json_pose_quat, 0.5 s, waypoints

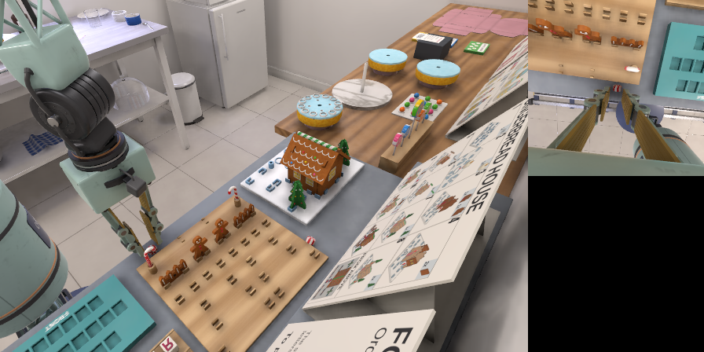R 293 -377 933, 0 0 -100, -100 1 0, 30. Base. Camera 178 -880 1494, 52 53 -67, 67 -74 -6
{"arm": {"position": [0.293, -0.377, 0.933], "rotation": [0.001, -0.704, 0.711, 0.000], "gripper": 0.030}, "base": [0.000, 0.000, 0.000]}

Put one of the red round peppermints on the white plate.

{"arm": {"position": [0.293, -0.377, 0.928], "rotation": [-0.003, -0.707, 0.707, 0.002], "gripper": 0.017}}
